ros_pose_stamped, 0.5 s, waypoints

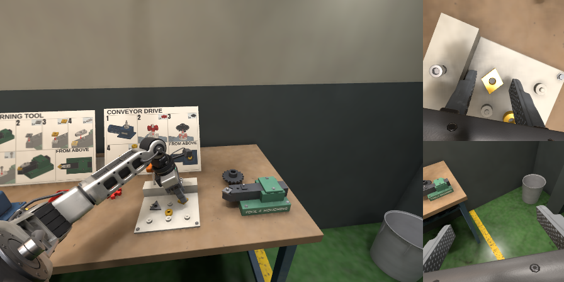R 165 -330 426, 85 23 -47, 32 -94 12, 110. L 447 428 44, 27 -21 -94, -60 -80 0, 45. Base. Head 36 26. Camera 114 54 494, 72 53 -44, 59 -81 0
right_pose: {position: {x: 0.1650, y: -0.3299, z: 0.4260}, orientation: {x: -0.840, y: -0.171, z: -0.513, w: 0.034}}
right_gripper: {position: 0.1100}
left_pose: {position: {x: 0.4467, y: 0.4284, z: 0.0439}, orientation: {x: 0.933, y: -0.313, z: 0.166, w: 0.056}}
left_gripper: {position: 0.0448}
base: {forward: 0.0000, left: 0.0000, turn_left: 0.000}
head: {pan: 0.634, tilt: 0.459}

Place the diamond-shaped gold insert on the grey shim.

left_pose: {position: {x: 0.4468, y: 0.4282, z: 0.0241}, orientation: {x: 0.934, y: -0.314, z: 0.162, w: 0.053}}
base: {forward: -0.0001, left: 0.0000, turn_left: 0.000}
